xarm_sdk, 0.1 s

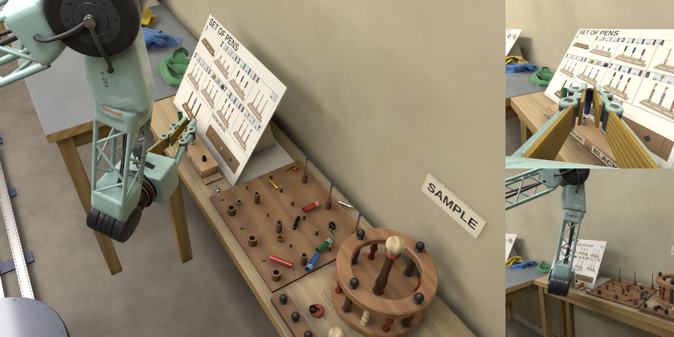R 750 -17 108, 76 65 -7, 65 -76 0, 13. Camera 453 -895 869, 35 61 -71, 87 -49 0
arm.set_servo_cartesian([749.9, -16.9, 107.5, -178.1, -86.1, 38.5])
arm.set_gripper_position(63)

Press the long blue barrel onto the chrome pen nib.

arm.set_servo_cartesian([752.2, -10.7, 95.5, -239.7, -89.9, 99.7])
arm.set_gripper_position(0)
